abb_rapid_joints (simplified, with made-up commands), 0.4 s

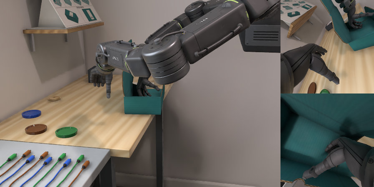R joints 80 28 -115 72 93 -58 48, 506 -146 806, -62 7 -78, 78 -2 -62, 71, tips 39 -23 95, 18 62 104, 7 60 100, -8 60 104, -23 57 91. L joints 51 47 -62 94 69 -41 -9, 574 148 912, 15 -12 -98, -67 72 -19, 81, tips 13 10 103, 18 -89 104, 4 -89 105, -10 -90 102, -23 -88 86. Torso joints 756. Base. Camera 20 1153 1221, 37 -89 -28, -93 -37 -3
T_ROB_R: MoveAbsJ [79.5,28.0,-114.6,72.4,93.0,-58.4,48.3], v10, fine, tool0;
T_ROB_R: g_MoveTo 71.3;
T_ROB_R: Set_thumb [38.6,-23.0,94.6];
T_ROB_R: Set_index [17.7,61.7,104.3];
T_ROB_R: Set_middle [7.4,60.0,100.0];
T_ROB_R: Set_ring [-8.1,60.2,104.2];
T_ROB_R: Set_little [-22.8,57.0,91.3];
T_ROB_L: MoveAbsJ [50.9,47.1,-62.1,94.4,69.4,-41.5,-8.8], v10, fine, tool0;
T_ROB_L: g_MoveTo 80.6;
T_ROB_L: Set_thumb [12.8,10.4,103.3];
T_ROB_L: Set_index [17.9,-89.3,104.1];
T_ROB_L: Set_middle [3.5,-89.5,105.2];
T_ROB_L: Set_ring [-10.4,-90.4,101.8];
T_ROB_L: Set_little [-23.3,-87.9,85.7];
Set_torso [756.1];
Set_base [0.0,0.0,0.0];

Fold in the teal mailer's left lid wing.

T_ROB_R: MoveAbsJ [78.0,27.1,-114.2,69.9,94.7,-59.0,45.7], v30, fine, tool0;
T_ROB_R: g_MoveTo 80.5;
T_ROB_R: Set_thumb [39.2,-23.5,94.2];
T_ROB_R: Set_index [18.4,78.8,104.4];
T_ROB_R: Set_middle [8.7,65.0,101.2];
T_ROB_R: Set_ring [-7.7,62.9,104.8];
T_ROB_R: Set_little [-22.7,57.3,91.3];
T_ROB_L: MoveAbsJ [44.3,49.1,-61.7,108.5,54.9,-41.6,7.7], v200, fine, tool0;
T_ROB_L: g_MoveTo 80.1;
T_ROB_L: Set_thumb [12.8,10.5,103.6];
T_ROB_L: Set_index [18.0,-89.1,104.5];
T_ROB_L: Set_middle [3.5,-89.6,105.2];
T_ROB_L: Set_ring [-10.4,-90.5,101.8];
T_ROB_L: Set_little [-23.2,-88.2,85.3];
Set_torso [755.2];
